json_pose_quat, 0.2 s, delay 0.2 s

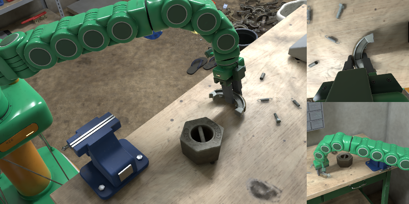R 697 609 28, 25 1 -97, 0 -100 -1, 31. Camera 1116 -18 763, -57 42 -71, 67 73 -11
{"arm": {"position": [0.697, 0.609, 0.028], "rotation": [0.003, -0.992, -0.002, -0.127], "gripper": 0.031}}

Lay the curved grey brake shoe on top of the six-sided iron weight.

{"arm": {"position": [0.709, 0.566, 0.091], "gripper": 0.027}}
